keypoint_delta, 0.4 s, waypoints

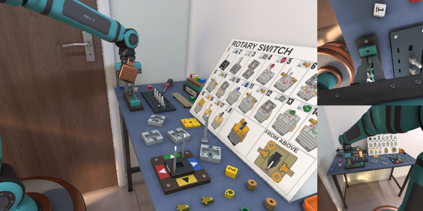R -138 286 850, 0 100 0, 95 0 31, 15. Camera 1119, 0 40 91, 100 0 0

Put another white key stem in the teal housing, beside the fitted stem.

R541472500499501500499501500
